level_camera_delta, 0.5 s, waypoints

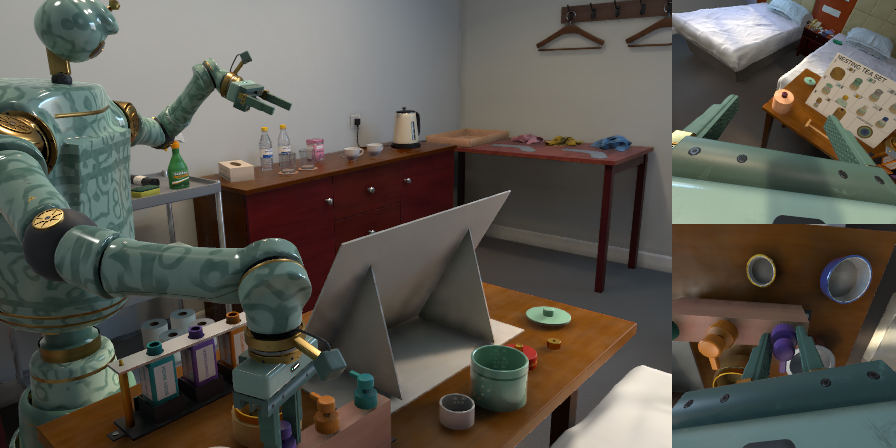R -81 436 605, 0 100 0, -47 0 -88, 31. L -153 104 1524, 88 40 -26, -28 0 -96, 110. Base. Camera 534, -1 27 96, 100 4 0

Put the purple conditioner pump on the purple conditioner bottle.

R501450500500500500495 L500500500 B500500500
